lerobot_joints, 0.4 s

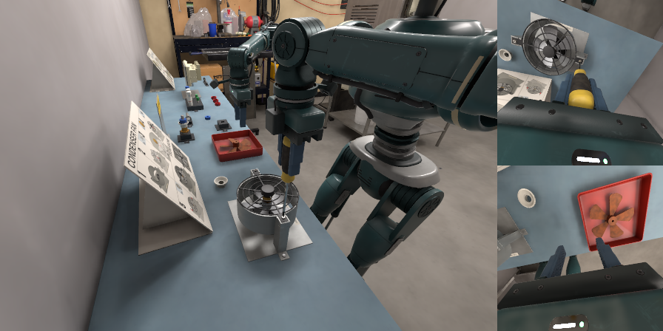R joints 102 62 -107 115 -88 83 53, 410 -273 180, 0 -1 -100, -2 -100 1, 58. L joints 102 41 -91 105 -79 95 -113, 436 159 264, -3 0 -100, -6 100 1, 29. Torso joints 443. Base. Camera 623 483 508, -26 -79 -56, -95 31 0
{"right_j1.pos": 102.5, "right_j2.pos": 61.8, "right_j3.pos": -106.8, "right_j4.pos": 114.9, "right_j5.pos": -87.5, "right_j6.pos": 82.6, "right_j7.pos": 53.0, "right_grip.pos": 53, "left_j1.pos": 101.7, "left_j2.pos": 41.1, "left_j3.pos": -91.3, "left_j4.pos": 104.6, "left_j5.pos": -78.6, "left_j6.pos": 94.9, "left_j7.pos": -112.5, "left_grip.pos": 26, "t1.pos": 442.8, "forward.pos": 0.0, "left.pos": 0.0, "turn_left.pos": 0.0}

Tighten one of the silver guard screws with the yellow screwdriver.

{"right_j1.pos": 102.4, "right_j2.pos": 61.8, "right_j3.pos": -106.8, "right_j4.pos": 114.9, "right_j5.pos": -87.6, "right_j6.pos": 82.5, "right_j7.pos": 53.0, "right_grip.pos": 53, "left_j1.pos": 104.4, "left_j2.pos": 42.0, "left_j3.pos": -94.6, "left_j4.pos": 105.3, "left_j5.pos": -76.8, "left_j6.pos": 91.5, "left_j7.pos": -58.6, "left_grip.pos": 0, "t1.pos": 443.5, "forward.pos": 0.0, "left.pos": 0.0, "turn_left.pos": 0.0}
